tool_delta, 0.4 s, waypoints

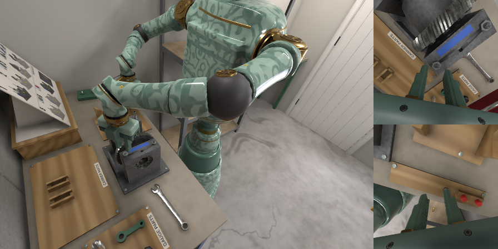R -232 569 761, 0 100 -1, -92 0 38, 27. L -161 478 382, 0 100 1, 95 0 -31, 27. Base. Camera 1501, 8 68 73, 99 -11 0

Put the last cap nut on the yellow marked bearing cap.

R457522578500499501500 L500500500 B500500500
